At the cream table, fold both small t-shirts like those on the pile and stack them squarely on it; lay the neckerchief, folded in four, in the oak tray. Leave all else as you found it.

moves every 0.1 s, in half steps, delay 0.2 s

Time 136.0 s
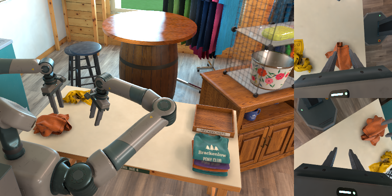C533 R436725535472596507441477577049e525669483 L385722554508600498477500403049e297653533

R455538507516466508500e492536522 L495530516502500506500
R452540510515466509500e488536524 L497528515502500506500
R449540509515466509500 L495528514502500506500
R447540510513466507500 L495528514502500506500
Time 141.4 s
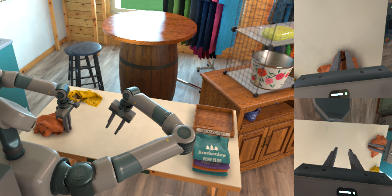C533 R460735529459591509417458536046e544687461 L393759555500600500478500402011e312667543

L500504503
L500504503498500501495
hold
L498504501
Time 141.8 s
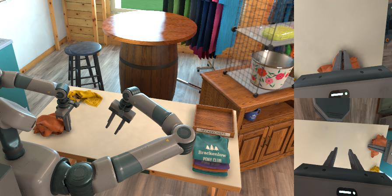C533 R460734529459591509417458536046e544687461 L393759556500600500478500402003e312668543

L498504501
hold
hold
hold
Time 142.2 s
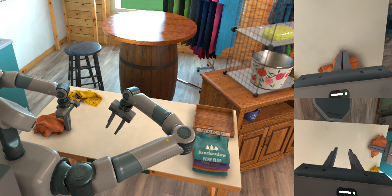C533 R460734529459591509417458536046e544687461 L393759556500600500478500402003e312668544

L509486498
L520468500
L538442501502502499500
L547420502
L547404502502502496500
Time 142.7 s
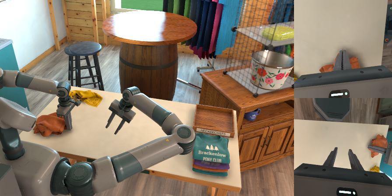C533 R460735529459591509417458536046e544687461 L395756556500600500478500402003e313667543

L544398504499502493500
L539396505497502490500e512462486
L535394506497502487500e509462485
L533390507497502487500e506464485
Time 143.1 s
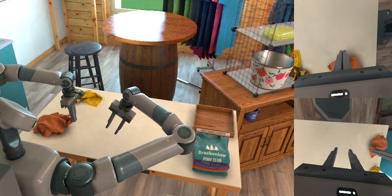C533 R460734529459591509417458536046e544687461 L403740557502600500477501403003e318660542

L529390508497502487500e507468487
L526388510497502487500e507470487
L521390511497504487500e507472487
L517388512499504486500e503472485
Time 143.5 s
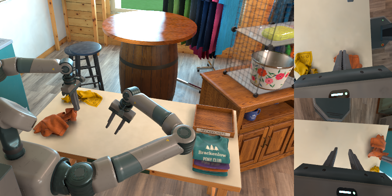C533 R460734529459591509417458536046e544687461 L409721559510599498476501403003e320653539

L513388510502504486500e501470484
L511388511505504484500e499468483
L510388513508504484500
L510388513508504484500
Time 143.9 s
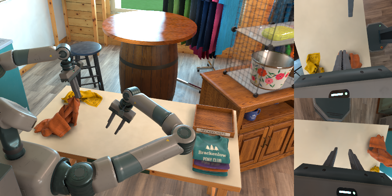C533 R460734529459591509417458536046e544687461 L413701561519598497474503404003e320648536

L508388514509504485500
L508388514511504484500
L507388512511504484500
L504386512511504484500
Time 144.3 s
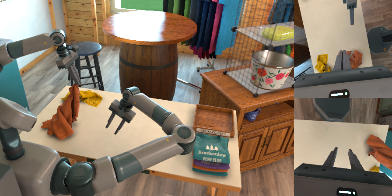C533 R460735529459591509417458536046e544687461 L415682564528596501472510405003e320642533

L504386512511504484500
L503386513511506484500e517466477
L503386513511506484500
L501386512512508483500
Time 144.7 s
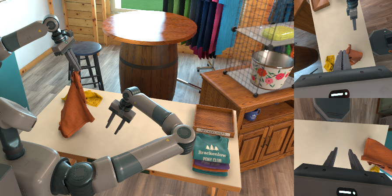C533 R460734529459591509417458536046e544687461 L416662566537593506470518406003e321636529

L501386512515508483500
L500386513515510483500
L500386513516510485500
L501386512516510485500
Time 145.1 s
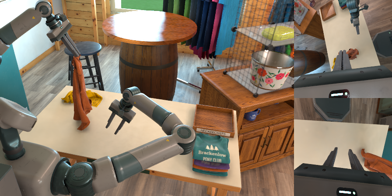C533 R460735529459591509417458536046e544687461 L417642569546588510468527409003e324630525

L500388510516508485500
L501404507515508486500
L498426504510506490500
L498456501507504492500
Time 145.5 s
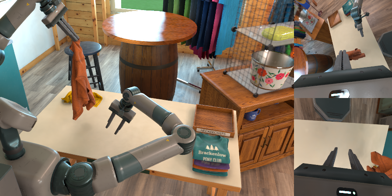C533 R460735529459591509417458536046e544687461 L417622571555582515466538414003e332624520

hold
L497496500
hold
hold
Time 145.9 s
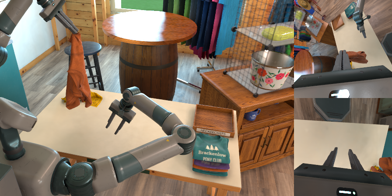C533 R460735529459591509417458536046e544687461 L418615572558580516465543416003e337621517

hold
hold
L495498496
hold
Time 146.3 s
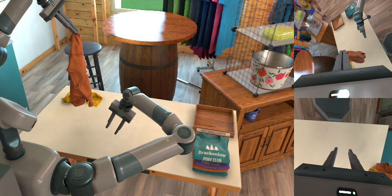C533 R460735529459591509417458536046e544687461 L418615572559579516465543416003e337622517

hold
hold
hold
hold
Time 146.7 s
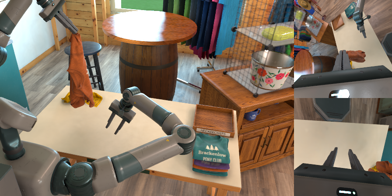C533 R460735529459591509417458536046e544687461 L417615572558579516465543416003e336622517

hold
hold
hold
hold
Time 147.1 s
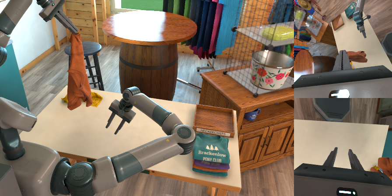C533 R460735529459591509417458536046e544687461 L417615572558579516465543416003e336621517

hold
hold
hold
hold
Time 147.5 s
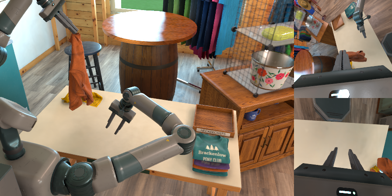C533 R460735529459591509417458536046e544687461 L417615572558579516465543416003e336621517

hold
hold
hold
hold
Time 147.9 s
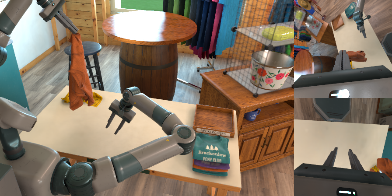C533 R460735529459591509417458536046e544687461 L417615572558579516465543416003e336621517

hold
hold
R500494503496506505500
R502492506493512511503
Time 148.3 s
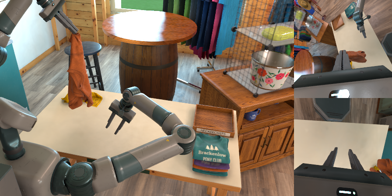C533 R460735529459591509417458536046e544687461 L417615572558579516465543416003e336621517

R507486512488520517500
R509484515486524521500
R510480520484528525500
R508480519484530528505
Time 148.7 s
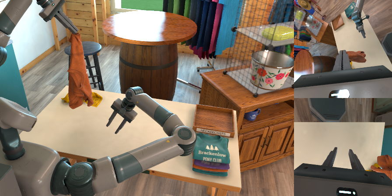C533 R461733531453588508423455545049e544688460 L417615572559579516465543416003e336621517

R508478519484532528500
R508478519482532526500
R506478521482530526500
R504478522482530526505
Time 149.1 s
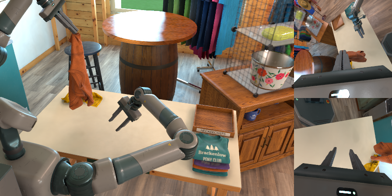C533 R463730534441580509441449562054e546691457 L417615572558579516465543416003e336622517

R504478522484530528500
R503478520484530528500
R503478520481530528500
R503478520478526527500e502510496
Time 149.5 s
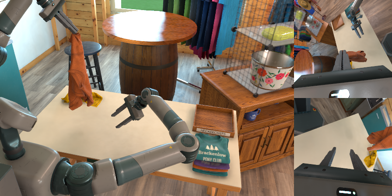C533 R464726539431571513462449577059e547693455 L417615572558579516465543416003e336621517

R502476522476522528500e498504504
R500476523475520530500e495510514
R498476524473518531500e496514511
R496476524472518529500e494516515
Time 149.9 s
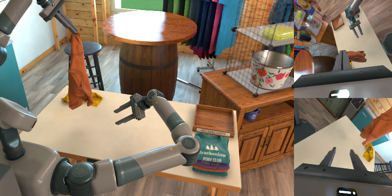C533 R465723542422560516484456588059e548695453 L417615572559579516465543416003e336621517

R494474522472518529500
R493474523472518529500
R493474523473518531500
R491474525473518531500
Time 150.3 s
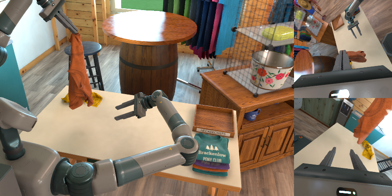C533 R465719547414548516501470595059e547697455 L417615572558579516465543416003e336622517

R491472525472518529500
R488474524474518528500
R490476520478516524500
R492482516482512519500
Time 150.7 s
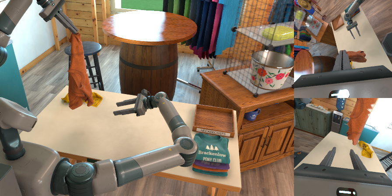C533 R463715551408534518515488598059e546700457 L417615572558579516465543416003e336622517

R493488508
hold
hold
R499496498501500502500
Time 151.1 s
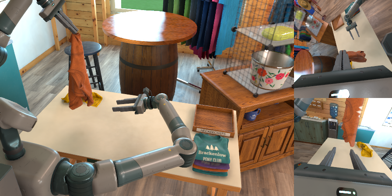C533 R462712554406527521522500598059e546702457 L417615572558579516465543416003e336622517

hold
R499498498
R496498498500502500500
R491496495500508500500
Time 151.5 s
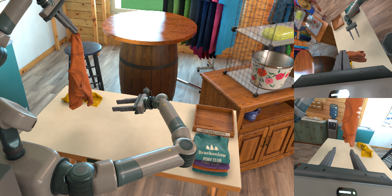C533 R463712554406526521522500598059e546702457 L417615572558579516465543416003e336622517

R484492489500516500500
R475486487500528500500
R467484483499536498500
R461482482500540497500e521466438
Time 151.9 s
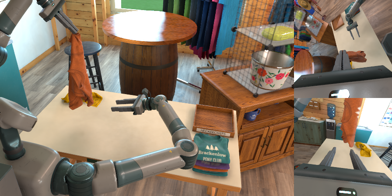C533 R461711554407526527528500596059e547702455 L417615572559579516465543416003e336622517

R459482483502542499497e515454448
R459484486500542500500e509442460
R461484489500542500500e502430473
R465486494500534500500e496422488
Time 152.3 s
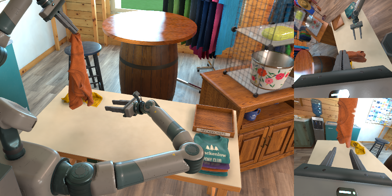C533 R455709551417527549550500586056e551697444 L417615571558579516465543416003e336622517

R473488498501524502500e490424500
R479490496501516502500e487422503
R469490493e477410516
R463490491498506501500e463380521
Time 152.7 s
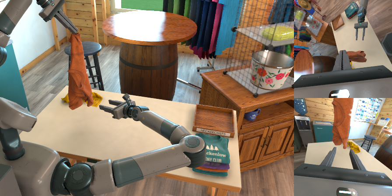C533 R449707550428526564566500575056e550684440 L417615572559579516465543416003e336622517

R476492496498512501500e448356520
R493490501500518500500e449372512
R498490504502520499500e460414511
R494494505500520497500e472452516
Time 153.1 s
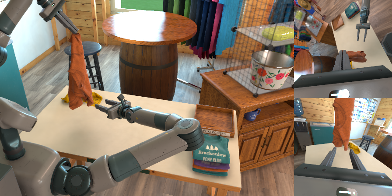C533 R445706550431525568570501571056e545664443 L417615572558579516465543416003e336622517

R486498505499518498500e471460525
R485498504498518497500e465454527
R475492504499522498500e451438538
R464488505500530500500e427422556
